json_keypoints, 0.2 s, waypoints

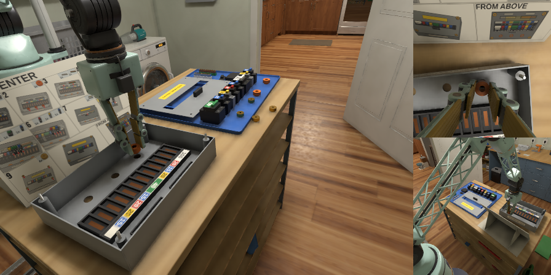R 810 -122 938, 0 0 -100, 19 98 0, 28. Base. Camera 1305 -487 1312, -46 69 -55, 86 51 -9
{"arm": {"points": [810.2, -122.0, 1058.3, 805.2, -146.1, 938.3, 814.5, -98.6, 938.2]}, "base": [0.0, 0.0, 0.000]}

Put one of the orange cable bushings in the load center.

{"arm": {"points": [809.2, -121.5, 1043.8, 807.0, -131.6, 923.8, 810.8, -112.0, 923.8]}}
